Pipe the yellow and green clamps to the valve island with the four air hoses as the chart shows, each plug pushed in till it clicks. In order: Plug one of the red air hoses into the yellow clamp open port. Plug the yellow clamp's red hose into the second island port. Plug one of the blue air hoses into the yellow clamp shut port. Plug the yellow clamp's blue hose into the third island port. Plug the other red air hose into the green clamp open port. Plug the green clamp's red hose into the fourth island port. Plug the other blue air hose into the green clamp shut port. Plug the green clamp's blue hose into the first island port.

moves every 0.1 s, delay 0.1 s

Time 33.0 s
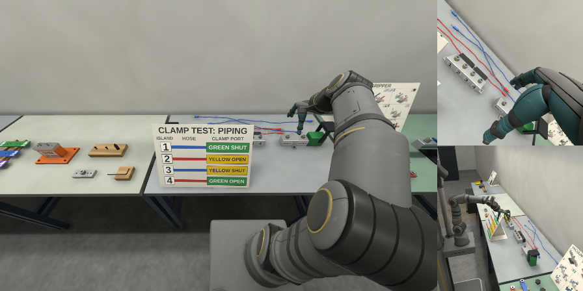C548 R571588357500600500499500600081t513490603i518589604m503590605e540546260

hold
R501497501
R501490501e500491500
R501481501e500482500
R500473500e500474500
R500472500e500472500
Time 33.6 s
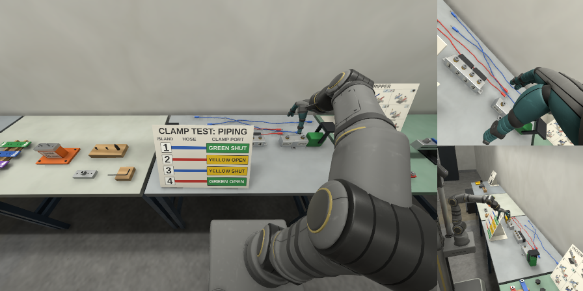C549 R571588356500600500498500600081t513490603i518589604m503590605e541546260

R500476500e500473500
R500484501e500481500
hold
hold
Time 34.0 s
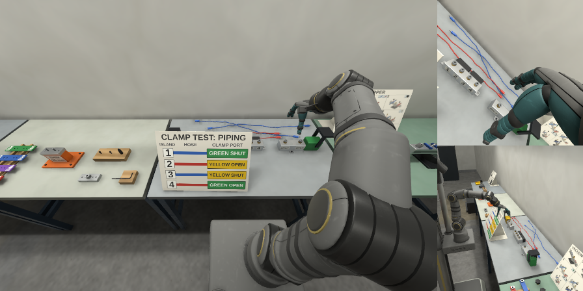C550 R570590355500600500499500600081t513490603i518589604m503590605e540548258

hold
hold
R501500500 B503496500
B508487500
B515475500
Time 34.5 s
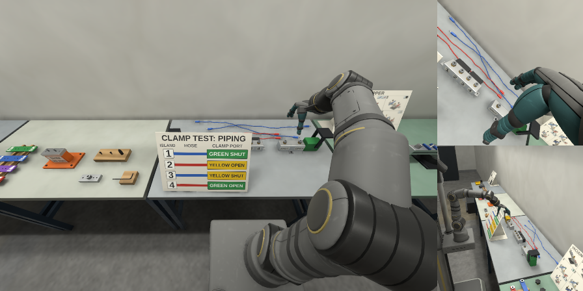C550 R570591355500600500499500600081t513490603i518589604m503590605e540549259

B522464500
B528455500
B532449500
B534445499
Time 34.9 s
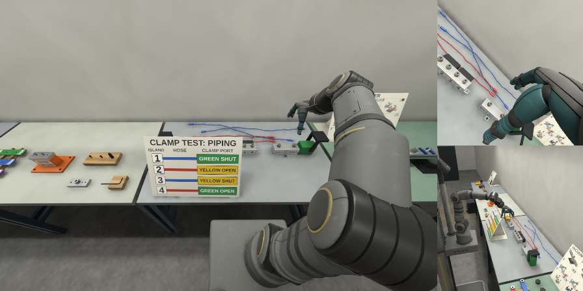C548 R573587359500600500499500600081t513490603i518589604m503590605e543545263

B535443499
B535444500
B532449500
B528455500
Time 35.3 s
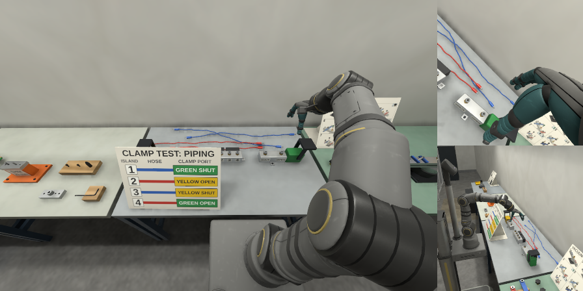C549 R573589357500600500500500600081t513490603i518589604m503590605e541546261

B523464500
B517474500
B509485500
B506495500
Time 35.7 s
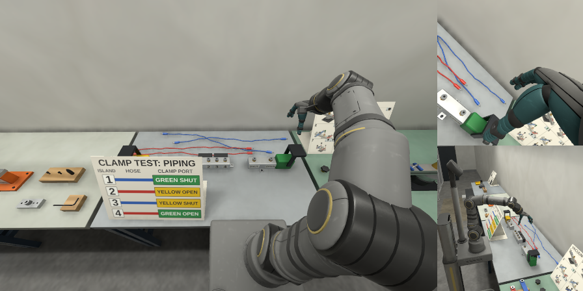C549 R572589358500600500499500600081t513490603i518589604m503590605e540547261

B512500500
B525501500
B539500500
B550500500
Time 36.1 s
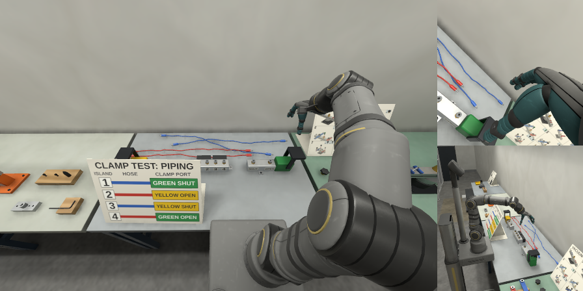C548 R571588360500600501499499600081t513490603i518589604m503590605e540546264

B559500500
B564501500
B566501500
B565500500
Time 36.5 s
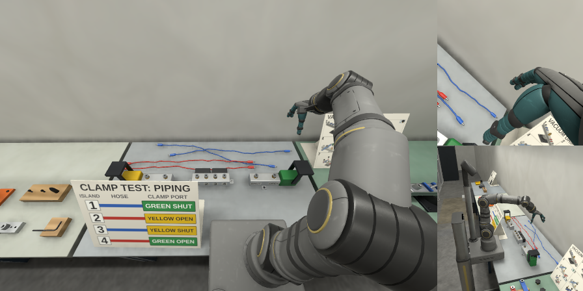C548 R569586364500600500500500600081t513490603i518589604m503590605e537544268

B562500500
B554500500
B544500500
B531500500
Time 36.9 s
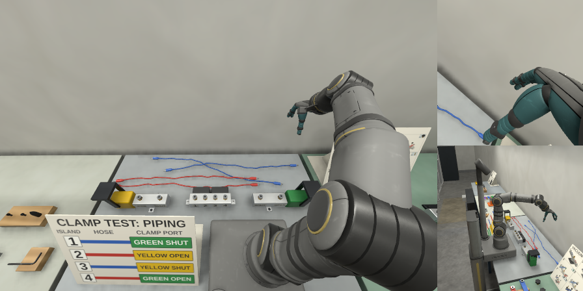C549 R571589358500600500501500600081t513490603i518589604m503590605e538547262

B518500500
hold
hold
hold
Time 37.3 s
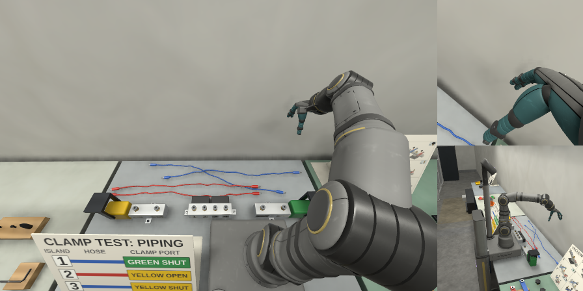C548 R569586356500600500500500600081t513490603i518589604m503590605e537544260

hold
hold
Rm500499500
Ri498500500m500487500
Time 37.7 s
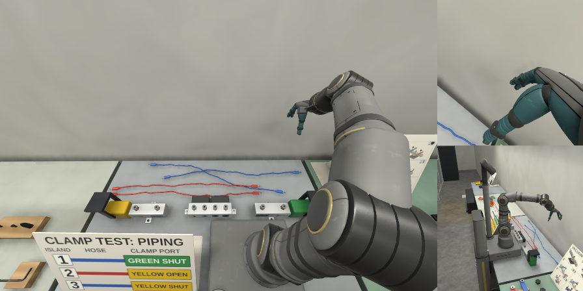C548 R569586356500600500500500600081t513490603i518589604m503590605e537544260

Ri497500500m500460488
Ri496500500m501454471
Ri497500500m502465461
Rm502485469
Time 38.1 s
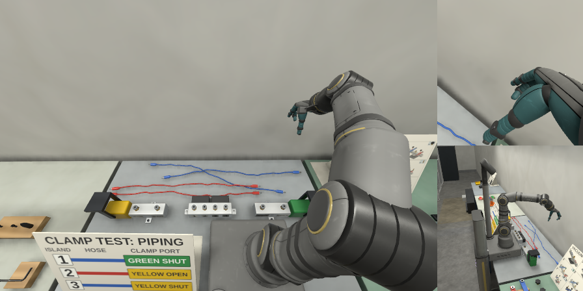C548 R569586356500600500500500600068t513490603i515589604m503552593e537544260

Ri499500500
hold
hold
R491503501t500505501i500495501
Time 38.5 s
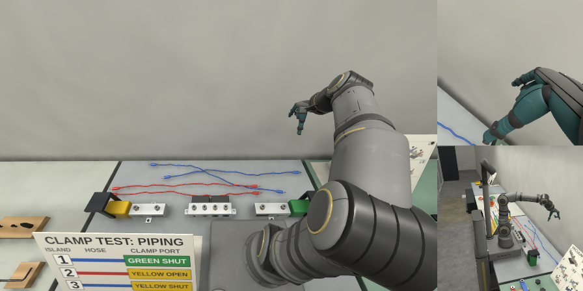C548 R569586356500600500500500600061t513490603i513589604m505537563e537544260

R480506501499500500500t500511501i500489501
R466510501t500513501i500489501
R455512500498500499500t500512500i500488500
R445516499498500500500t500511500i500487500
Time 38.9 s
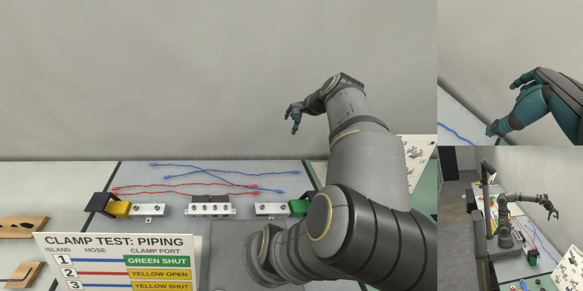C548 R564588357500600499500501600046t513499605i513579605m505537563e536544259

R438518498t500512500i500488500
R434520497498500502500t500513500i500488500
R433520497498500503500t500510500i500495500
R434520496498499504500t500503500i500495500
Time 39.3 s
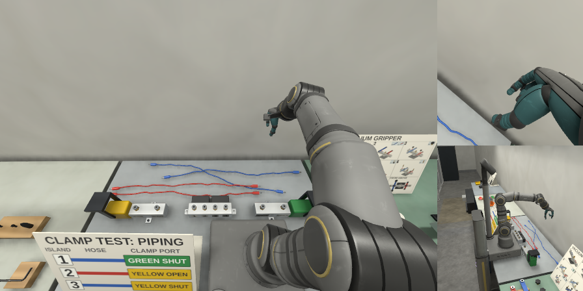C548 R545593356500600498501502600024t513513605i513564605m505537563e534544254

R434520496498498505500t500502500
R434520495498498506500t500503499i500495499
R434521494498498507500t501515496i502485496m500500498
R435521494498498508500t500503499i500497499m499500500
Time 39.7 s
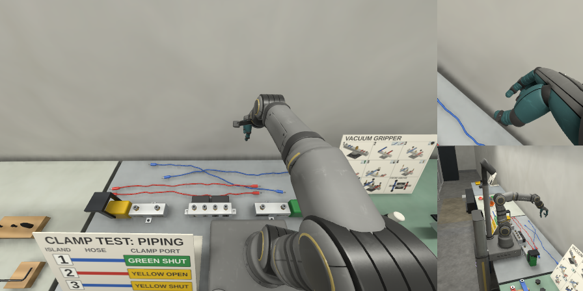C548 R522600355495600495499505600017t513518604i513559605m505537563e532544253

R435522493498497509500t500497501i499504501
R435522493498497509500m500500501
R435522493499497510500i499505501
R435522493499497510500
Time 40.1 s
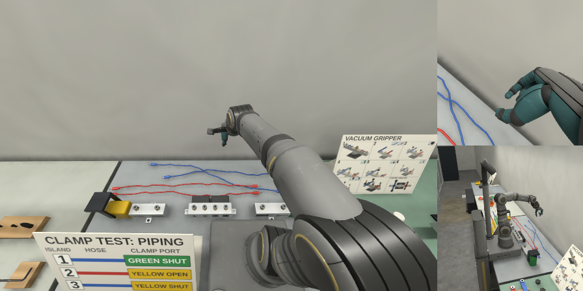C548 R500607352487599493496507600013t513521604i513557605m505537562e532544256

R435522492499496511500
R436522492499496511500
R436522492499496512500
R436523492499495512500
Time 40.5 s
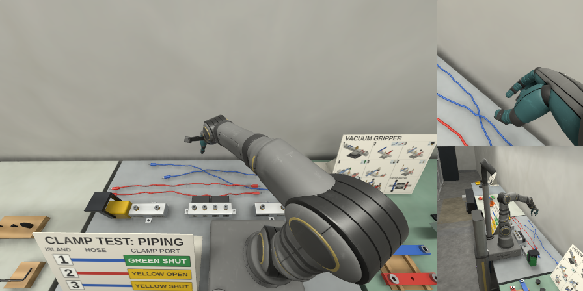C548 R478614350476597491491508599016t513519605i513559605m505537562e532544264

R436524492499495512500
R436524492499495513500
R436525492498495513500
R436525491498495513500
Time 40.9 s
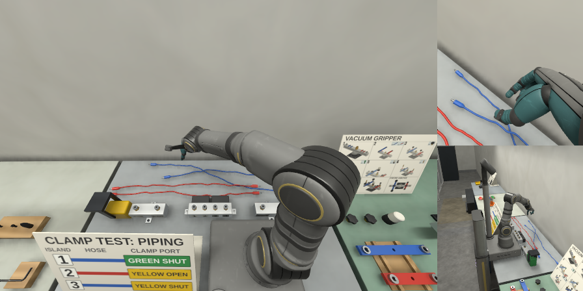C548 R456622347464593488485507599016t513519605i513559605m505537562e531546277

R437526491499494513500
R437526491499494513500
R438527492499494513500
R438527492499494514500
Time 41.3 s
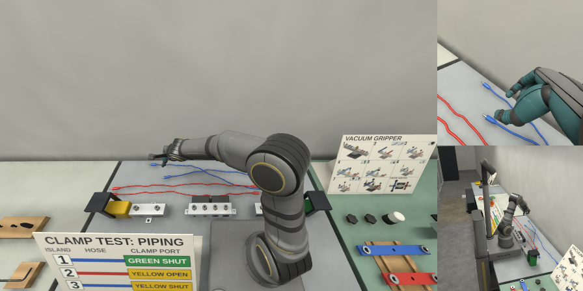C548 R435630344452586483478507597016t513519605i513559605m505537562e522551288

R438528493499494514500
R438528492499494514500
R439528493499494513500
R439529493500494513500
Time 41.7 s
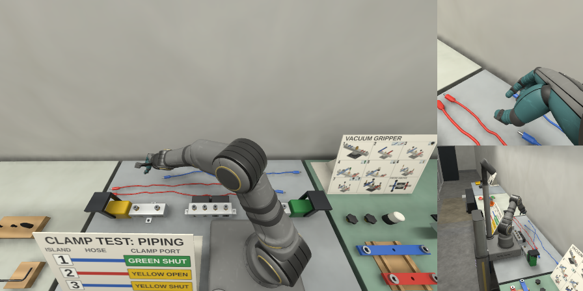C548 R413639340441578477470505595016t513519605i513559605m505537562e506560292

R440530494500494513500e455548503
R441532494500494513500e459554504
R442532494499494512500e465561508
R448531494499494510500
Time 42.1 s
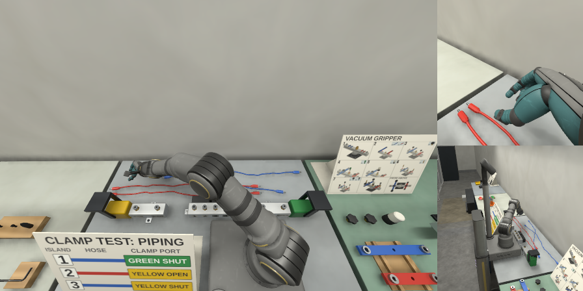C548 R392649338433568472463502593016t513519605i513559605m505537562e492575294

R456529495499495509500
R469525498
R480519500500499505500
R490512501
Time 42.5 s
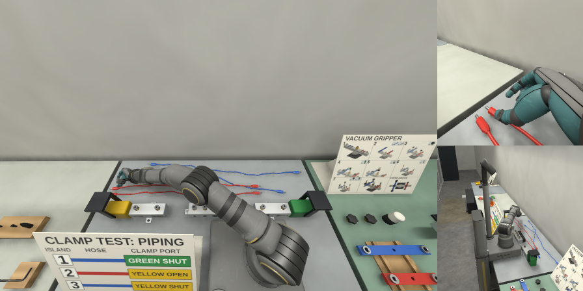C548 R376659335428561466457500590016t513519605i513559605m505537562e485595298

hold
hold
hold
hold
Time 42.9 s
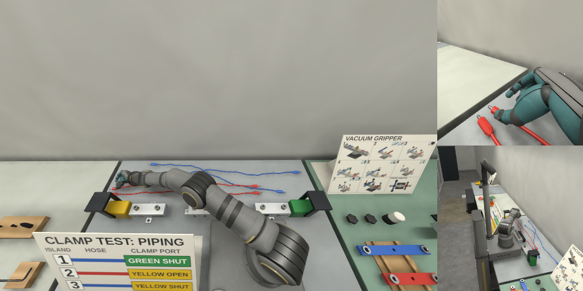C548 R374662335427559466457498590016t513519605i513559605m505537562e484600298

hold
hold
R501498501
R502498501
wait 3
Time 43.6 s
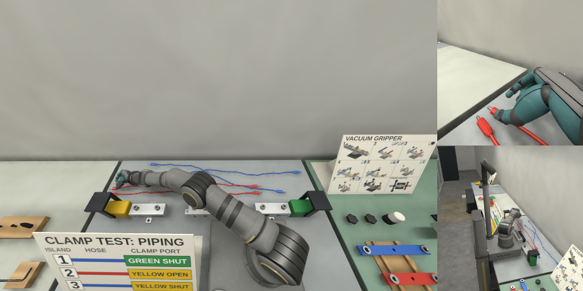C548 R374662335427559466457498590016t513519605i513559605m505537562e484600298

R499504498500499500500t500504500i500498500
R498508497501497499500t500506499i500496499
R497512496501497499500t501519495i502483496m500500498
R497511497501497499500t500501500i500499500m500499500
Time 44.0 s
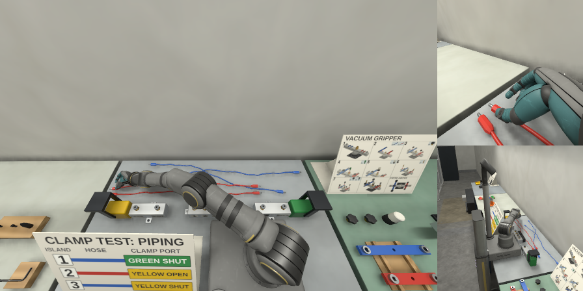C548 R373664334428560465455498589006t513527603i513553604m505537562e484603300

R496511496t501511497i502490497m500500499
R497512497t499492502i499507502m500500501
R497510498
R498508499
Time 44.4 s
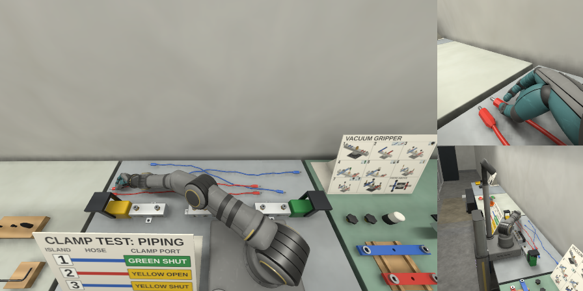C548 R372668333429561464454498589002t513529603i514551604m505537562e485608300

R499504500500500501500
hold
hold
hold
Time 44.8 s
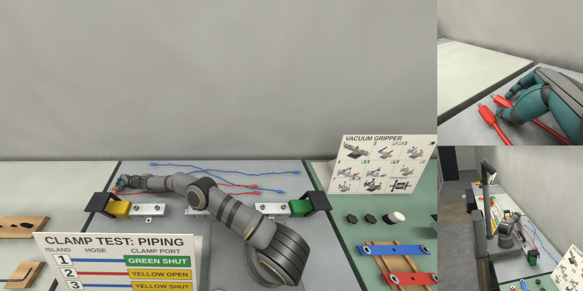C548 R371670333429560464453497588010t513523604i513556605m505537562e485612301

R502500500
Rt500502500i500498500
R502500500t500505500i500496500
Ri500495500
Rt499504500i500495500
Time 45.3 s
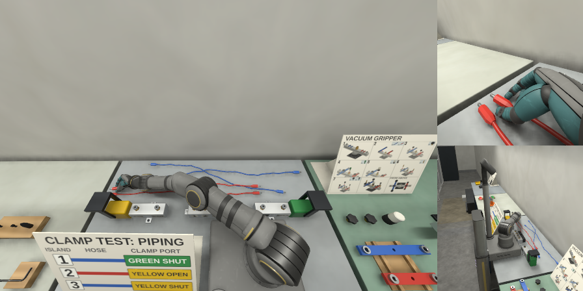C548 R371670333429560464453497588008t514525604i513554605m505537562e485612301

hold
Rt500509497i502491497m500500499
R501500500t501519492i503482492m500500497
Rt501522490i504479490
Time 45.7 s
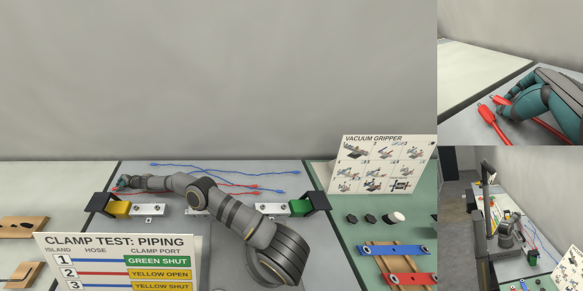C548 R371670333429560464453497588004t514527605i513551606m505537562e485612301

Rt500514495i502487495m500500497
Rt500510497i502491497m500500497
hold
Rm500500497
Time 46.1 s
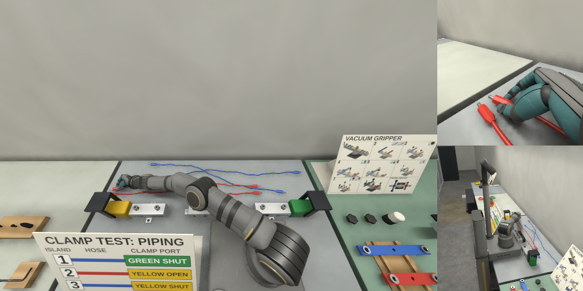C548 R371670333429560464454497589002t514529604i513550605m505537558e484612300

Ri501490496
hold
Rm500500498
hold
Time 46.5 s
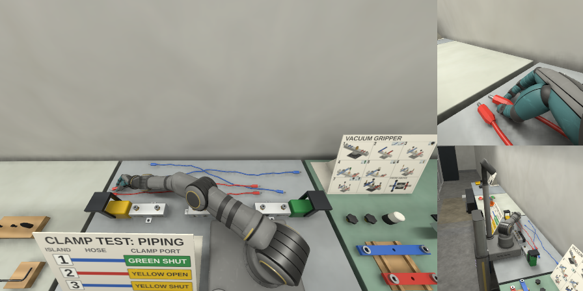C548 R371670333429560464454497588002t514529604i513550605m506537556e484612300

hold
Rm500501498
hold
R501500499
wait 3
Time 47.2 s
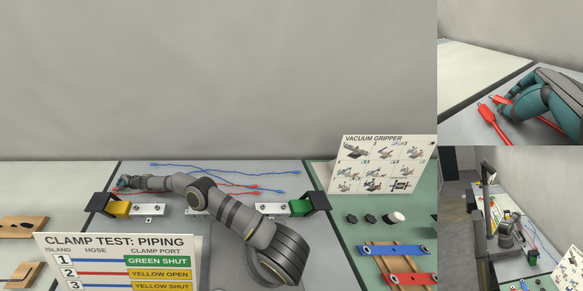C548 R371670333429560464453497588003t514529604i513551605m506538553e484611300

hold
R504491499502499499500t500513495i502485494
R508482499505498498500t501516494i503483493
R511472499510497497500t501514495i503485494
R514467501514497496500t501509497i502490497
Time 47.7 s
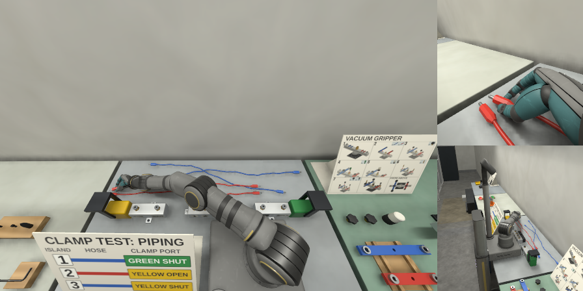C548 R372668332430561464452496588002t514529604i513550605m506538553e484608299

R514466500518496495500t501510497i502488496
R514467500521495494500t501513495i502486494
R513469498522494493500t501516494i502483493
R513472498522494492500t502518493i503481492
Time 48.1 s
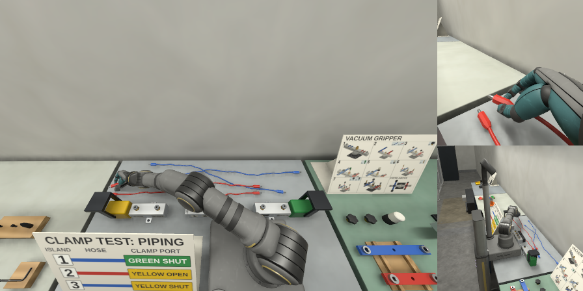C548 R376658332434571473448483584003t514529604i513550605m506538553e482592292

R512475497521493491500t502516494i503484494
R512477497521492491500t501514495i502486495
R512478496520492490500t501509497i499490496
R512480496520491490500
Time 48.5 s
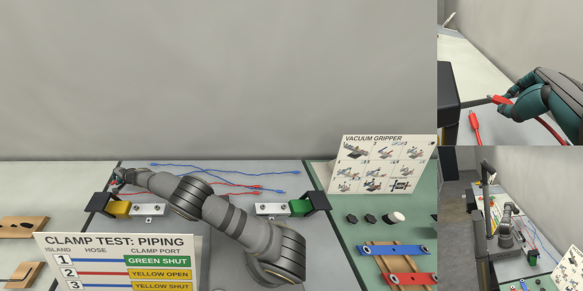C548 R380650332443581488439469573002t514529604i514550605m506538553e482582285

R512482496520491490500
R512484496519490490500t501510497i502490497
R512485496519489489500
R512485495518489489500e507485491
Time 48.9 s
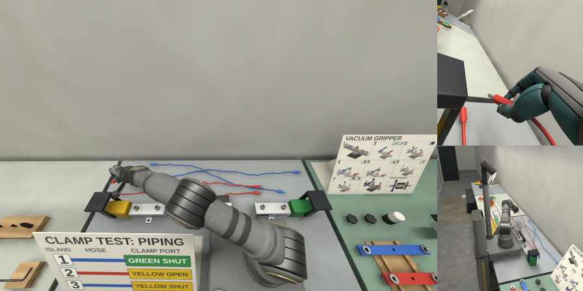C548 R384644331454589502428461558003t514528604i513550605m506538553e484576280

R513487496518488489500
R513488495518488489500
R513488495517487489500
R514490495517487489500
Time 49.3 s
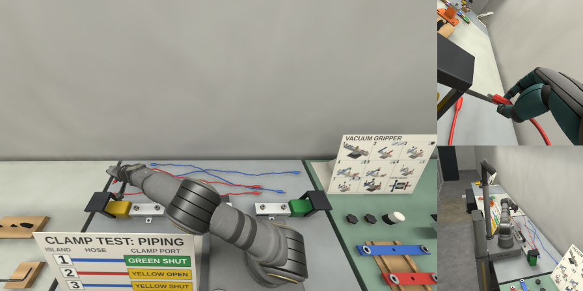C548 R388640330464592515417461539003t514528604i514550605m506538553e486571277

R514490495516486489500
R514492494516485489500
R514492494515485489500
R515494494515484489500
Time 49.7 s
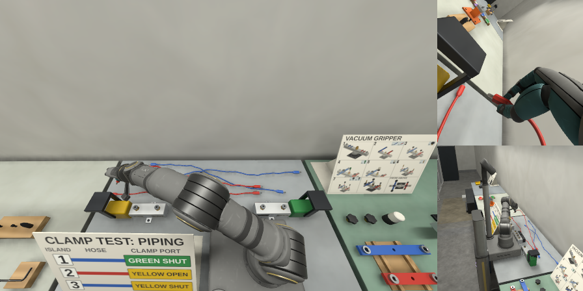C548 R393637329472592528408466518003t514528604i514550605m506538553e491566278

R515495493514484489500
R515496493514483490500
R515496492513483490500
R516497492513483490500
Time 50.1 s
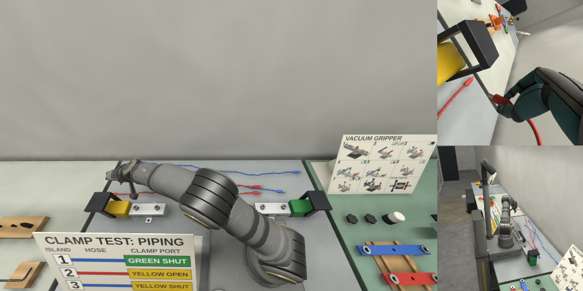C548 R397635326477589539403477496003t514528604i514550605m506538553e494562277

R515497491513482491500
R515499491512481491500
R515499490512480492500
R515500489511480492500
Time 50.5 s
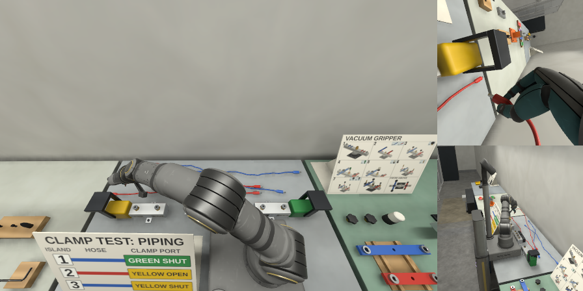C548 R402634324477585547404489473003t514529604i514550605m506538553e497559275

R515501488510480494500
R514502487510479494500
R514503485509478496500
R513505483509478497500
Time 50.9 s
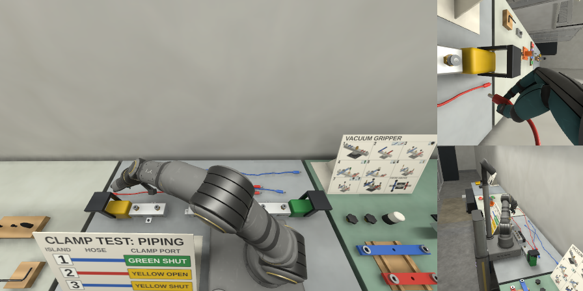C548 R406634320472581552413501451003t514529604i514550605m506538553e500557275

R512507479508478498500
R510510477507478499500
R508514474505480501500
R506517474503483502500
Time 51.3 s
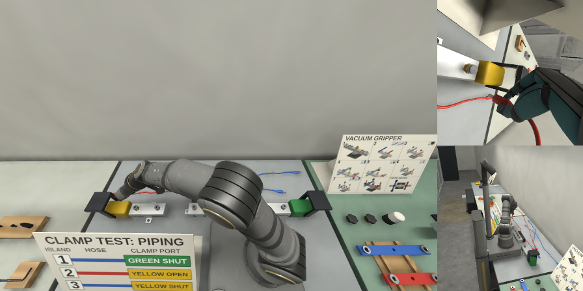C548 R409636313461577551428510431003t515529604i514551605m506538553e503555276

R504519477501489502500
R502518482501493501500
R501512490
R501506496500499500500
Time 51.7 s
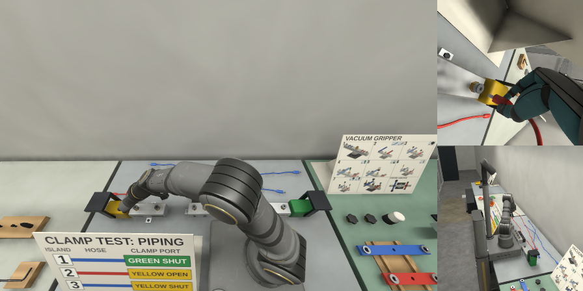C548 R410642305452574547439511421003t515529604i514551605m506538553e503555277

hold
hold
hold
hold
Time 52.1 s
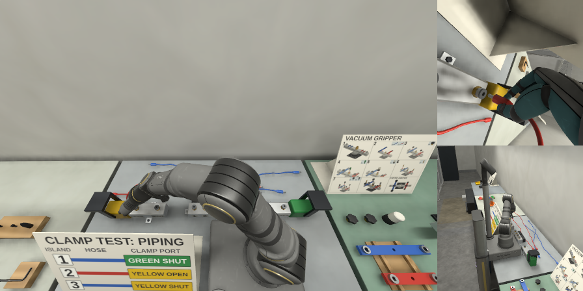C548 R410644304452574547440511421003t515529604i514550605m506538553e502556278

hold
hold
R501499501
hold
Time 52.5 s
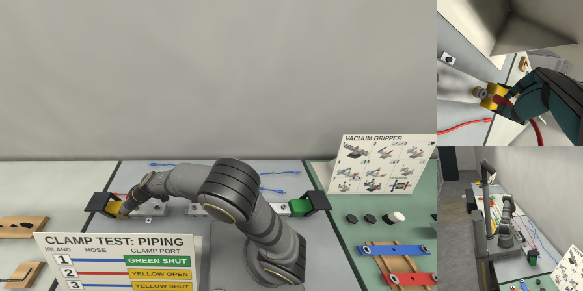C548 R410644304452574546440511421003t515529604i514550605m506538553e502556278

hold
hold
hold
hold
hold
